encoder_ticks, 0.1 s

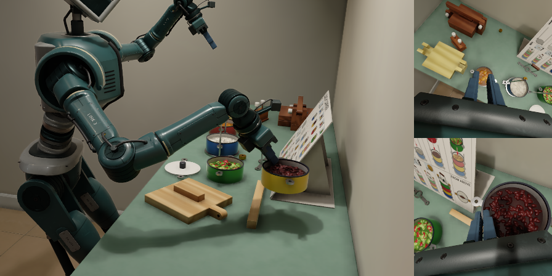R joints 47 49 -26 92 -116 77 -4, 597 -327 156, 57 26 -78, 41 -91 -1, 4. L joints 76 66 -31 108 -105 105 30, 475 380 358, 59 0 -80, 0 -100 0, 17. Torso joints 391. Base. Camera 348 -1437 590, 6 94 -32, 100 -5 4
2579,2610,1750,3090,729,2924,2005,4,2913,2801,1690,3276,857,3245,2389,17,391,0,0,2048

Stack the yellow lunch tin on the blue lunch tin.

2592,2615,1749,3211,713,2989,2119,0,2911,2803,1691,3278,858,3244,2389,17,392,0,0,2048
